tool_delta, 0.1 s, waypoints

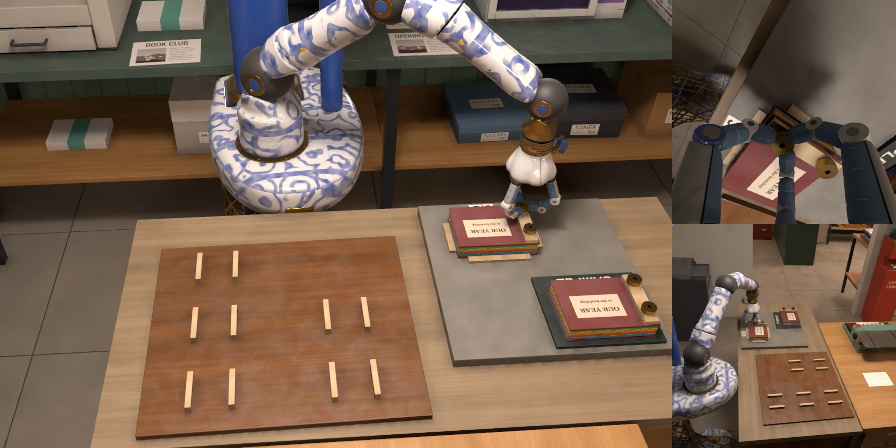R 365 936 1106, 0 100 0, 17 0 -98, 18, tips 0 -18 131, 15 5 131, -13 12 132. Base. Camera 995, 0 66 75, 100 0 0

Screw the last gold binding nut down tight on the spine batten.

R499500499500500506486t500510494i484499491m511483488 B500500500
